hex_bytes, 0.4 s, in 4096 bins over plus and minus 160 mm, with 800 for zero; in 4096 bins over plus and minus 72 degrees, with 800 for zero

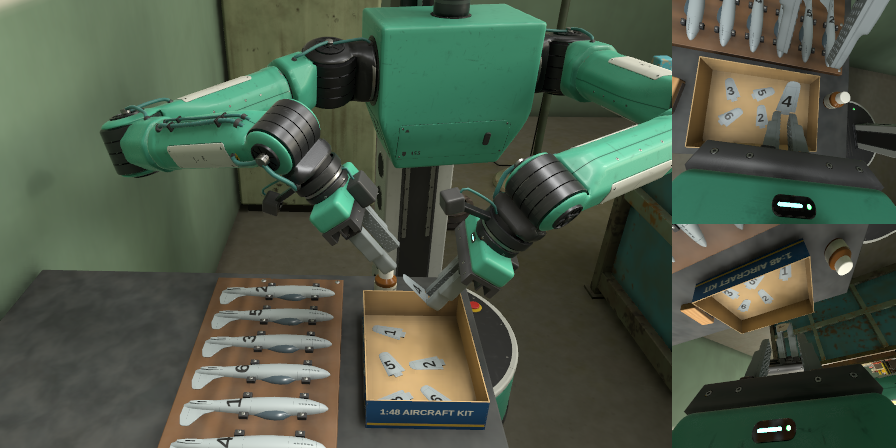R 68 424 641, 64 77 -7, 17 -4 98, 40. L 139 488 630, -52 84 13, 10 -9 99, 11. Camera 589, 0 51 86, 100 0 0

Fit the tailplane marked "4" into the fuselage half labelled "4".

7E07FD8B8800800800A3F8187A97E980F8798C3EC0
